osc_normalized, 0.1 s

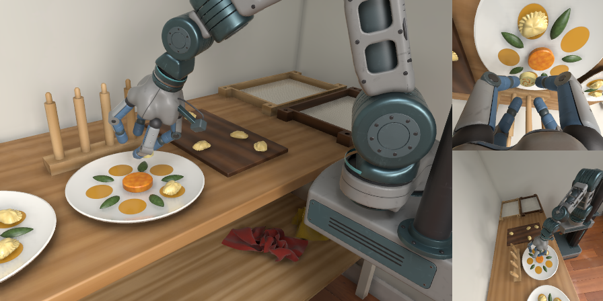R 457 364 96, 47 15 -87, 38 86 35, 45, tips 0 -33 157, 33 0 157, 0 31 157, -29 0 156. Base. Camera -176 720 435, 64 -62 -45, -68 -73 4

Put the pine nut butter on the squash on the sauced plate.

[-0.019, 0.033, -0.057, 0.000, 0.000, 0.000, 0.47, 0.000, 0.000, 0.000, 0.000, 0.000, 0.000, 0.000, 0.000, 0.000, 0.000, 0.000, 0.000, 0.000, 0.000, 0.000]
